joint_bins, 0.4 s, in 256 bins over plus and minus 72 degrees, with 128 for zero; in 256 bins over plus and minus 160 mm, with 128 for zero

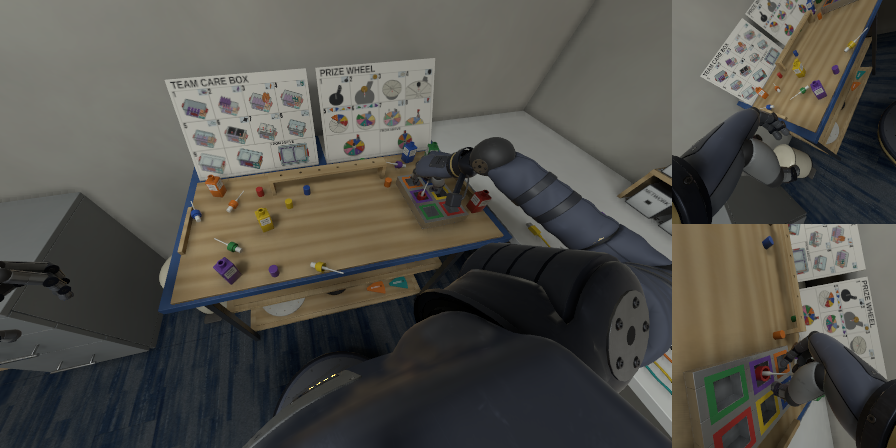R joints -46 57 52 124 60 -60 -21, 385 -520 81, 15 -39 -91, 93 36 0, 14, tips 15 26 124, 15 68 126, 6 44 75, -10 40 66, -22 39 59. L joints 63 81 -49 121 104 -69 -16, 430 280 194, 0 0 -100, -58 82 0, 50, tips 15 -14 124, 24 -79 125, 6 -80 125, -10 -40 66, -21 -39 60. Torso joints 628. Base. Head -32 53. Camera 113 -40 532, 51 -33 -79, -54 -84 0

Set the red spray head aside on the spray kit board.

127 124 124 137 108 130 132 55 128 128 128 128 128 128 128 128 128 128 128 128 128 128 128 128 128 128 128 128 128 128 134 128 128 128 128 128 128 128 128 128 128 128 128 128 128 128 128 128 128 128 128 128
